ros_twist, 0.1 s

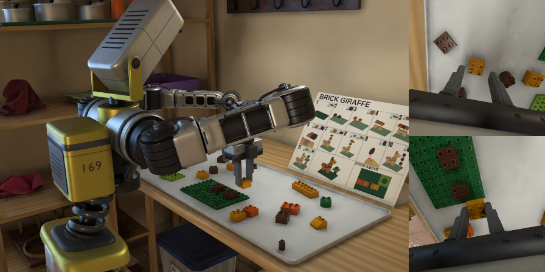R 394 -50 71, 1 0 -100, 100 4 1, 30. L 525 190 52, 0 0 -100, -100 -5 0, 45. Base. Camera -346 -1005 549, 52 81 -27, 84 -54 -3

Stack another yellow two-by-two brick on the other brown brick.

right_twist: {linear: {x: -0.076, y: 0.075, z: -0.025}, angular: {x: 0.00, y: 0.00, z: 0.00}}
right_gripper: {position: 0.000}
left_twist: {linear: {x: 0.000, y: 0.000, z: 0.000}, angular: {x: 0.00, y: 0.00, z: 0.00}}
left_gripper: {position: 0.045}
cmd_vel: {linear: {x: 0.000, y: 0.000}, angular: {z: 0.00}}
